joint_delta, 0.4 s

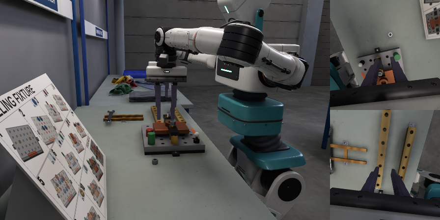R joints 97 71 -79 124 -78 103 -32, 352 -304 128, 0 0 -100, -100 7 0, 39. L joints 107 35 -92 107 -74 93 -26, 412 125 139, 0 0 -100, 99 -15 0, 36. Torso joints 332. Base. Camera 575 950 372, -18 -95 -25, -98 19 2

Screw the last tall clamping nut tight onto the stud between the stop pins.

R500500500500500500500500 L508541451483484472778500 B500500500
